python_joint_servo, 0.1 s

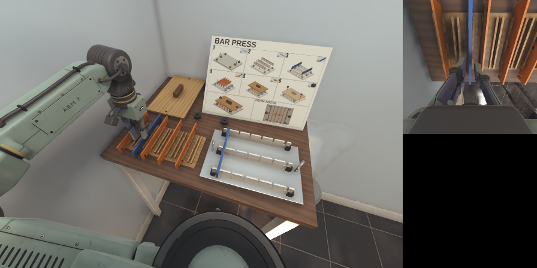R joints -102 100 78 112 -104 -97 -8, 541 310 914, -1 0 -100, -8 -100 0, 18. Torso joints 618. Base. Head 14 50. Camera 231 18 1344, 63 15 -76, 24 -97 0
arm.servo_j([-1.778, 1.751, 1.363, 1.960, -1.818, -1.696, -0.135])
arm.gripper.move(0.018)
torso.move(0.618)
base.move(0.000, 0.000, 0.000)
head.move(0.239, 0.865)

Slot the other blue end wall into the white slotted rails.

arm.servo_j([-1.783, 1.724, 1.387, 1.982, -1.784, -1.673, -0.143])
